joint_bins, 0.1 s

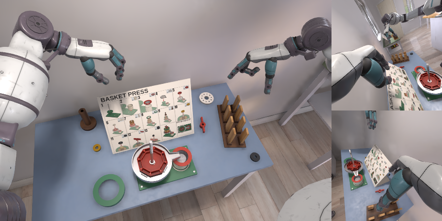R joints 86 81 -42 119 108 -68 9, 577 -321 394, -16 27 -95, 84 54 1, 86, tips 22 -14 152, 22 129 153, 8 55 93. L joints 128 40 -89 71 143 -83 -63, 776 137 458, -13 -22 -97, 12 96 -23, 25, tips 21 -35 153, 30 -80 154, 6 -80 154. Torso joints 444. Base. Camera 248 231 1018, 48 -28 -83, -48 -88 3

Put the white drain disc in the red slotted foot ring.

126 123 126 123 124 128 126 177 128 128 128 128 121 130 128 128 128 128 128 128 127 128 128 128 52 128 128 128 128 128 128 128 128 128 128 128 128 128
